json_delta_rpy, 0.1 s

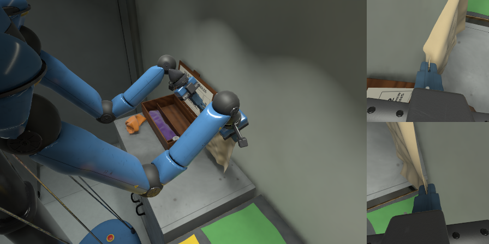R 630 -213 307, 43 14 -89, 90 -10 42, 2. L 628 5 305, 44 -51 -74, -90 -21 -39, 2. Base. Camera 171 -632 880, 38 66 -65, 87 -50 0

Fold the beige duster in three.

{"right": {"grip": 0.06}, "left": {"grip": 0.01}}
